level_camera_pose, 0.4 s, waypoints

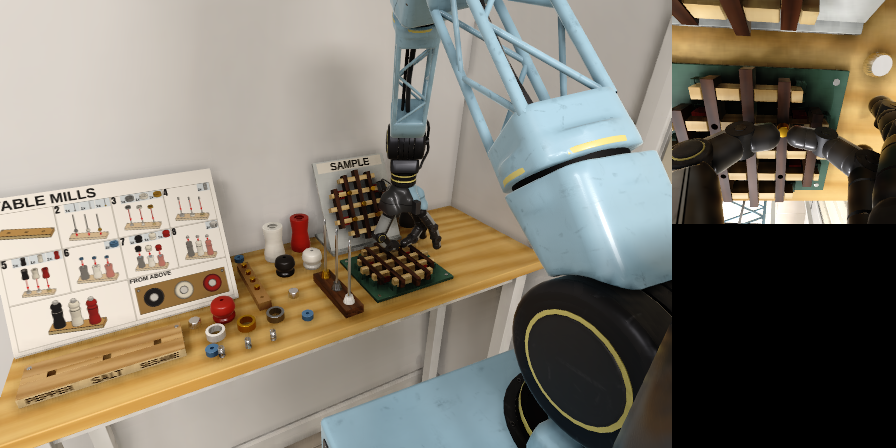R 160 505 885, 2 100 3, 90 -3 43, 6, tips 0 -16 158, 30 95 176, 0 13 160, -30 95 176. Base. Camera 547, 0 44 90, 100 1 0
R540626471502600503590497543006t500500500i500500500m500500500r500500500 B500500500

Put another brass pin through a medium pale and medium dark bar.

R540626471502600503590497543018t500494500i500514493m500507500r500513493
